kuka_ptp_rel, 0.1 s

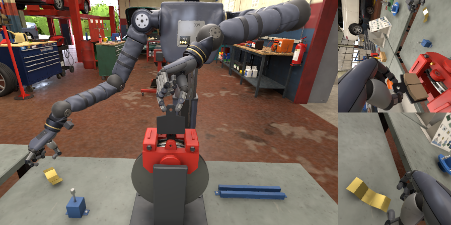R joints 7 25 20 70 10 -51 18, 488 -567 57, 0 0 -100, 77 -64 0, 31, tips 16 15 108, 16 78 109, 6 43 74, -10 40 66, -21 39 59. L joints 96 17 -105 87 69 -32 -15, 627 -69 374, 59 2 -81, -3 100 0, 11, tips 15 -28 124, 15 -63 126, 6 -45 63, -10 -43 56, -22 -42 51. Torso joints 842. Base. Camera 1110 -53 568, -92 -4 -40, -5 100 2

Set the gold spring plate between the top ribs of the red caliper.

R: PTP_REL {A1 0.20, A2 -0.34, A3 -0.21, A4 -2.04, A5 -0.27, A6 1.99, A7 -0.07}
L: PTP_REL {A1 -0.51, A2 0.29, A3 -0.08, A4 -0.47, A5 1.01, A6 1.09, A7 -1.57}
L: GRIP(0.0)
